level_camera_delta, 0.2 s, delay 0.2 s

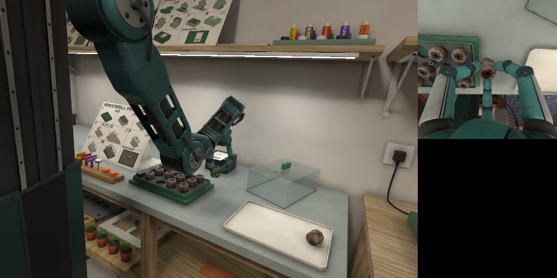R 49 310 833, 1 100 0, 52 -1 -85, 29, tips 0 -23 152, 20 11 152, -20 12 152. Base. Camera 421, 2 24 97, 100 -7 0

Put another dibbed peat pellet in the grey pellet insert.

R431492546500463502485t500506498i492495497m507496497 B500500500
